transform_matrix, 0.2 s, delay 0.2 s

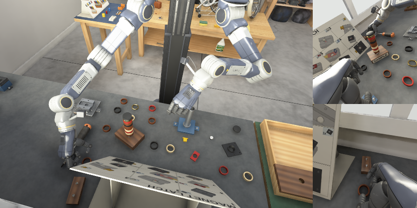R 685 -376 29, 13 49 -86, 97 -25 0, 26, tips 17 19 106, 17 75 107, 6 43 74, -10 40 66, -22 39 60. L 474 -32 122, -12 -20 -97, -79 61 -3, 31, tips 16 -15 108, 16 -77 109, 7 -44 74, -10 -41 66, -21 -39 59. Base. Camera 953 -118 703, -65 1 -76, -4 100 5
right matrix: 0.217 0.968 0.128 0.685 0.832 -0.252 0.495 -0.376 0.511 -0.001 -0.860 0.029; gripper: 0.026; thumb: 0.017 0.019 0.106; index: 0.017 0.075 0.107; middle: 0.006 0.043 0.074; ring: -0.010 0.040 0.066; little: -0.022 0.039 0.060
left matrix: -0.597 -0.793 -0.122 0.474 -0.767 0.609 -0.204 -0.032 0.235 -0.028 -0.971 0.122; gripper: 0.031; thumb: 0.016 -0.015 0.108; index: 0.016 -0.077 0.109; middle: 0.007 -0.044 0.074; ring: -0.010 -0.041 0.066; little: -0.021 -0.039 0.059
base: 0.000 0.000 0.000

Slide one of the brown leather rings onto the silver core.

right matrix: 0.217 0.968 0.127 0.685 0.832 -0.252 0.495 -0.376 0.511 -0.002 -0.859 0.029; thumb: 0.017 0.018 0.106; index: 0.017 0.074 0.107; middle: 0.006 0.043 0.075; little: -0.021 0.039 0.060
left matrix: -0.424 -0.883 -0.203 0.466 -0.785 0.470 -0.404 -0.107 0.451 -0.012 -0.892 0.061; gripper: 0.025; thumb: 0.016 -0.020 0.107; index: 0.016 -0.075 0.107; ring: -0.010 -0.040 0.066
